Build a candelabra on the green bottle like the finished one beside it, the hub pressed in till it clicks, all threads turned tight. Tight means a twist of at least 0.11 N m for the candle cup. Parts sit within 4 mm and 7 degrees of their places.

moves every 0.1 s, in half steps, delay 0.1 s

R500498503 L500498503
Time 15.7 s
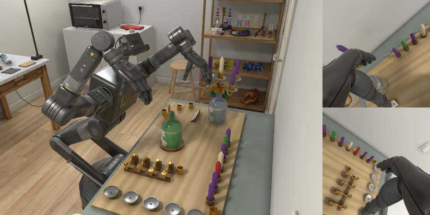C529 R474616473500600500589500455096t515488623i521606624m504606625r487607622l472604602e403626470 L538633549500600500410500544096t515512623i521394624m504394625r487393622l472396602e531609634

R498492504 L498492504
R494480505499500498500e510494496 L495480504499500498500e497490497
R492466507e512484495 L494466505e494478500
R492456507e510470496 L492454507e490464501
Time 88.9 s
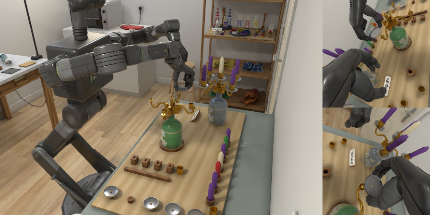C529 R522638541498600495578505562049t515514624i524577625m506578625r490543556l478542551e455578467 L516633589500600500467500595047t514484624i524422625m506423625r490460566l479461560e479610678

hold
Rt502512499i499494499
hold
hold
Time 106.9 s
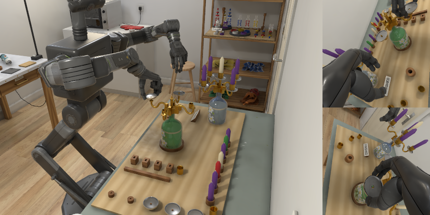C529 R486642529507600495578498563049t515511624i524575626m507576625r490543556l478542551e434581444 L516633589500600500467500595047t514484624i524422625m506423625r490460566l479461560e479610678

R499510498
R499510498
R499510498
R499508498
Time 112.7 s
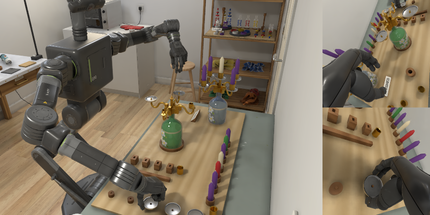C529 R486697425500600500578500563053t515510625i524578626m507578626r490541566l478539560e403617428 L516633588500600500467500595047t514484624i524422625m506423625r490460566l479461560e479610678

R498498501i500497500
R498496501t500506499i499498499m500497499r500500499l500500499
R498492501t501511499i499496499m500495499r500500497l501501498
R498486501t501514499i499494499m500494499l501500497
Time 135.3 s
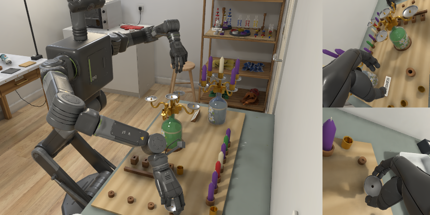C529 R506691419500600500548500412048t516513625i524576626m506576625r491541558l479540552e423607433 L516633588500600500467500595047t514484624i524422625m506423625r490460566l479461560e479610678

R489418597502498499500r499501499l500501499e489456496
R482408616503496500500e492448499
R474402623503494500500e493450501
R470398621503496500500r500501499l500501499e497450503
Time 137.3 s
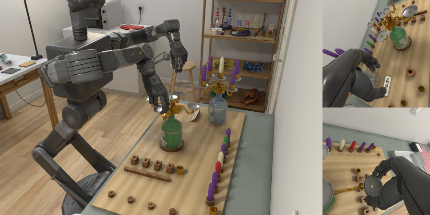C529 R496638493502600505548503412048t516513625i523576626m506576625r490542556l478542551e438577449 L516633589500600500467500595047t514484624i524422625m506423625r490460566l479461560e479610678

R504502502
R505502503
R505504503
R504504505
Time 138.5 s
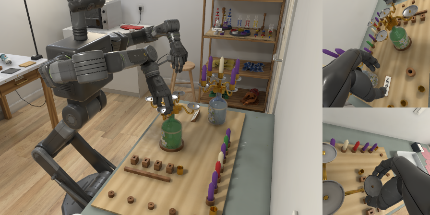C529 R500641496503600505548503412048t516513625i523576626m506576625r490542556l478542551e442579451 L516633589500600500467500595047t514484624i524422625m506423625r490460566l479461560e479610678

R496508498
R496510498e501500502
R497512500e503498503
R499510498
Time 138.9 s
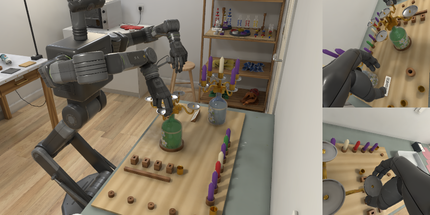C529 R500643496503600505548503412048t516513625i523576625m506576625r490542556l478542551e443579451 L516633589500600500467500595047t514484624i524422625m506423625r490460566l479461560e479610678

R499508498
Rt499513499m500494499r500501499
hold
hold
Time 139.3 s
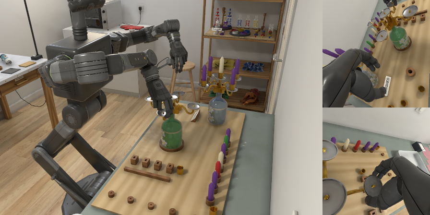C529 R500645496503600505548503412048t515513625i523576625m506577625r490543556l478542551e443580452 L516633589500600500467500595047t514484624i524422625m506423625r490460566l479461560e479610678

hold
hold
R496500495
hold
hold
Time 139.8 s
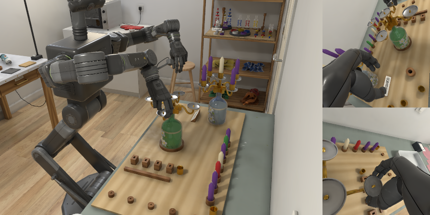C529 R500645495503600505548503412048t514513625i523576625m506577625r490543555l478542551e443580451 L516633589500600500467500594047t514484624i524422625m506423625r490460566l479461560e479610678

Rt501513498
hold
hold
Rt501506500i500497500m500497500 L500518506t501499500i500501500
R497498500t500500501i500499500m500499500 L503544513500494500500
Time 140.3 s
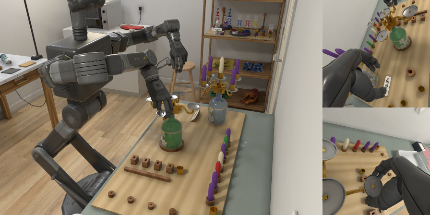C529 R500645495503600505548503412048t515513624i523576625m506577625r490543555l478542551e443580451 L516633589500600500467500595047t514484624i524422625m506423625r490460566l479461560e478610678

R497496500t500499500i500501500m500501500 L510580526500470500500
Rt500499500i500502500m500502500 L515608535500444500500
R499488498t500499500i500503500m500503500 L517628541500432500500
R496474495500496500500t500498500i500503500m500503500 L518632542499432498500
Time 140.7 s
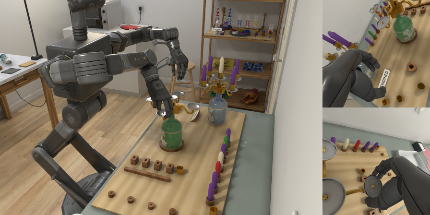C529 R499645496503600505548503412052t515511625i524577626m506578626r490543555l478542551e443580451 L518648593499600500450500587045t515483624i524423625m506423625r490460566l479461560e472610683

R491456487498474501500t500495500i500508500m500507500r500499504l500499503 L516636542500442497500
R479442473498446501500t500497500 L512632538502452499500
R459442450498420501500r500498507l501498506 L505612527502466499500
R442448431498404501500r500499504l500499503e341520408 L503588516500478497500
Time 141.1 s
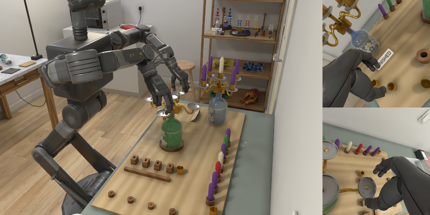C529 R497636492501600504567502426063t515507625i524585626m506585626r490542559l478541553e430578442 L522677603499600500418499558045t515483624i524423625m506423625r490460566l479461560e468612685

R435470422497402500500 L501560507
R436490423496408498500r500500502l500500502 L498536501500496500500
R441502426496412498500 L500522500
R445508428497414500500r500500502
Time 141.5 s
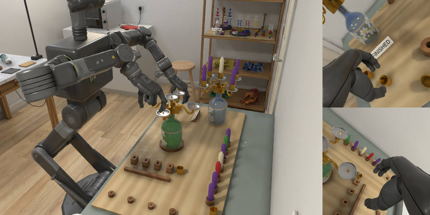C529 R485631478499600502598501481064t515507625i524586626m506586626r490541563l478540557e398589428 L522689604500600500414500552045t515483624i524423625m506423625r490460566l479461560e469615684

R448510431499418498500r500500502l500500502 L500504500
R452508436499424498500
R458506446497436497500
R472504461497454497500l501499501
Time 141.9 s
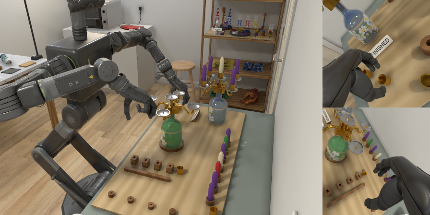C529 R475633464499600501594500534064t515507625i524586626m506586626r490541566l478540559e381598427 L522690604500600500414500552045t515483624i524423625m506423625r490460566l479461560e469615684

R486504481499476498500
hold
hold
hold
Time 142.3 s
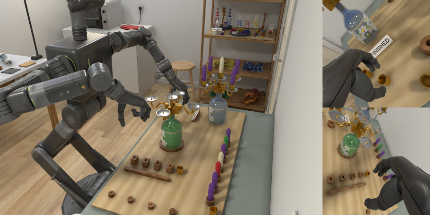C529 R472633461501600500588499548064t515507625i524586626m506586626r490541566l479539560e378599427 L522690604500600500414500552045t515483624i524423625m506423625r490460566l479461560e469615684

hold
hold
R503500500 L503500500
hold
hold
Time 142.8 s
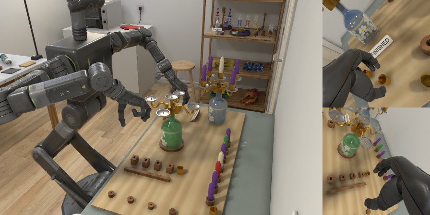C529 R472633461501600500588500548064t515507625i524586626m506586626r490541566l479539560e379599427 L522690604500600500414500552045t515483624i524423625m506423625r490460566l479461560e469615684

hold
L500510500t500499500i500502500m500502500
L500520500t500496500i500505500m500505500
L500528500i500505500m500505500
L502528499t500496500i500505500m500505500
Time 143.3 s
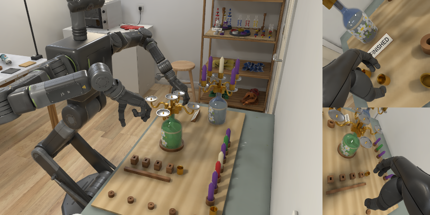C529 R472633461501600500588500548064t515507625i524586626m506586626r490541566l479539560e379599427 L522692604500600500414500552040t515481624i524427625m506426625r490460566l479461560e469617683

L502522499t500496500i500505500m500505500
L500514500i500505500m500505500
Lt500496500i500505500m500505500
Lt500496500i500505500m500505500
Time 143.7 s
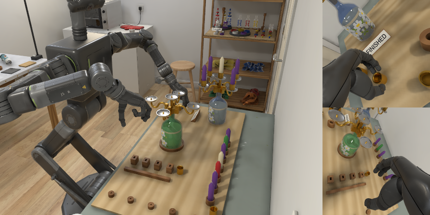C529 R472633461501600500588500548064t515507625i524586626m506586626r490541566l479539560e379599427 L523697604500600500414500552030t515477624i524433626m506432625r490460566l479461560e470618683

Lt500496500i500505500m500505500
Lt500496500i500506500m500505500
Lt499501500i500506500m500501500
Lt500497499i500502499m500502499
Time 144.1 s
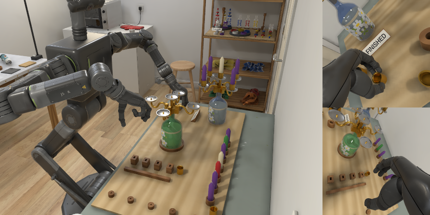C529 R472633461501600500588500548064t515507625i524586626m506586626r490541566l479539560e379599427 L523697604500600500414500552022t515475625i524438626m506437626r490460566l479461560e470618683

Lt501490498i499503498m500504498r500500498l500500498
Lt501486497i499503498m500505498r500500497
L500490500i499504499r500500497l501500497
L500478497i499506499m500506498r500500497
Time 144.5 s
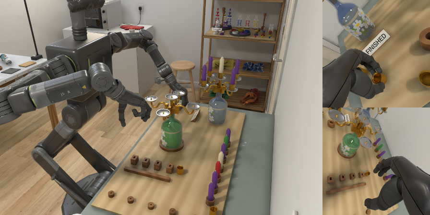C529 R472633461501600500588500548064t515507625i524586626m506586626r490541566l479539560e379599427 L522697604500600500414500552020t515473624i524438625m506437625r490460564l479461558e470618683

L498456486r500500497l501499497
L494438468500496500500i499506498r500500497
L483416441500480500500t501487497i499506498m499507497r500500497l500500498
L474400419500458500500t501486496i499507497r500500497l500500498e560534453
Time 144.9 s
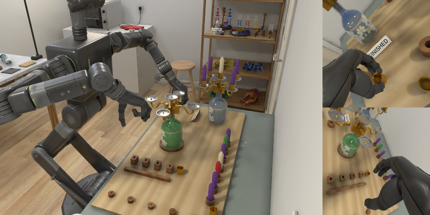C529 R472633461501600500588500548064t515507625i524586626m506586626r490541566l479539560e379599427 L522687600500600500413500550020t515473624i524439626m507437625r490460560l479460555e472618682

L469394413501436502500t501484496m499508497l500500498e596538419
L469394418501424502500r500499498l500499498e623522382
L473408433502430499500e616502375
L481428448502446499500l500499499e591490389
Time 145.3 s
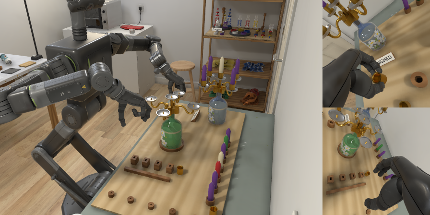C529 R472633461501600500588500548064t515507625i524586626m506586626r490541566l479539560e379599427 L516670586499600499401499516019t515473624i524439625m506438625r491460558l479460552e487623669

L486444459501456502500i498508498r499499499l500499499e568484401
L486450462501460502500e560464408
L483446459501460502500e557414410
L483440453500456500500r500498499e548366403
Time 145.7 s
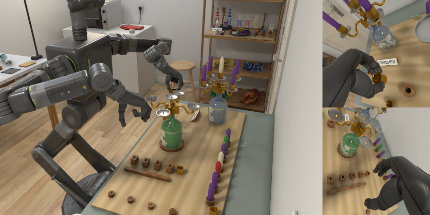C529 R472634461500600500588500548064t515507625i524586626m506586626r490541566l479539560e379599427 L513656575500600500402500479019t515473624i524439625m506437625r490459557l478459551e505615644

L484432448502452499500e534350396
Re501500502 L483430444502448499500e515358389
L478420426500440500500e496362374
L477410406498430501500e475364355
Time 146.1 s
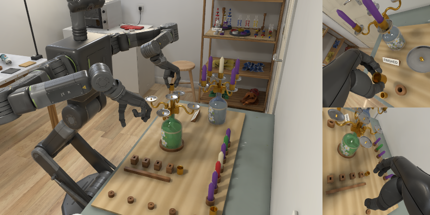C529 R472634460500600500588500548064t515507625i524586626m506586626r490541566l479539560e379599427 L510645566500600500412500452019t515473624i524439625m506437625r490457556l478459551e509593629

L475412386498428501500e451370344
L479426375501430502500e430386341
L489452369500440500500e416414340
L499474368497452500500e431472351
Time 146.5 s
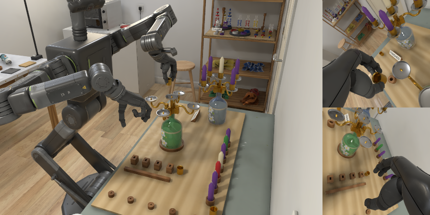C529 R472634460500600500588500548064t515507625i524586626m506586626r490541566l479539560e379599427 L506628541500600501449501414019t515473624i524439626m506437625r490457556l478459551e497564591

L504496395497472500500e464524388
L506508431e487542424
L505512466
L502506487
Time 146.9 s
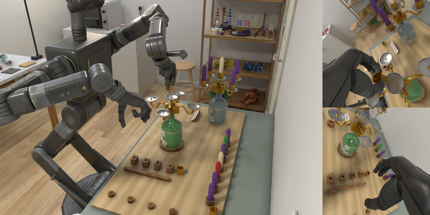C529 R472634460500600500588500548064t515507625i524586626m506586626r490541566l479539560e379599427 L507627522500600501465501406019t515473624i524439625m506438625r490457556l478459551e492568574

hold
hold
L498498501
hold
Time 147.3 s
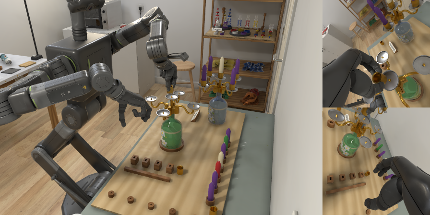C529 R472633460501600500588500548064t515507625i524586626m506586626r490541566l479539560e379599427 L507628521500600500464500407019t515473624i524439625m506438625r490457556l478459551e492569573

hold
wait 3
L498498504
L497498505
hold
